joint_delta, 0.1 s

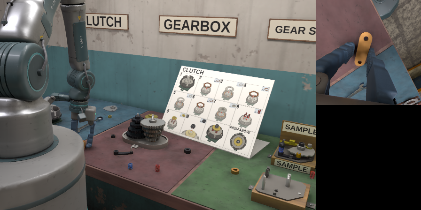R joints -37 44 128 36 11 -48, 332 266 18, -9 8 -99, -76 64 12, 36. Torso joints 261. Base. Camera -215 -680 497, 69 66 -29, 70 -71 2

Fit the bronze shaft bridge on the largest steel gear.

R499509498524493477500 B500500500
